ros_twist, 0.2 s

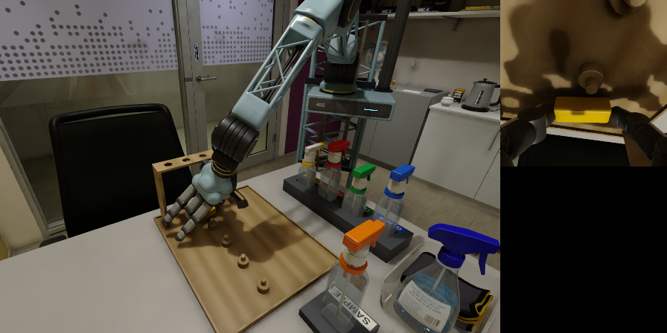R 806 -294 47, -13 -40 -91, 93 -37 3, 59, tips 0 -43 176, 30 107 171, 0 39 178, -30 104 172. Base. Camera 1329 19 508, -84 -29 -47, -33 94 2

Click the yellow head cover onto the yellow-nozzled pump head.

twist: {linear: {x: -0.026, y: 0.141, z: 0.146}, angular: {x: 0.00, y: 0.00, z: 0.40}}
gripper: {position: 0.044}
thumb: {thumb_x: 0.000, thumb_y: 0.000, thumb_z: 0.000}
index: {index_x: 0.000, index_y: 0.000, index_z: 0.000}
middle: {middle_x: 0.000, middle_y: 0.000, middle_z: 0.000}
ring: {ring_x: 0.000, ring_y: -0.001, ring_z: -0.002}
cmd_vel: {linear: {x: 0.000, y: 0.000}, angular: {z: 0.00}}
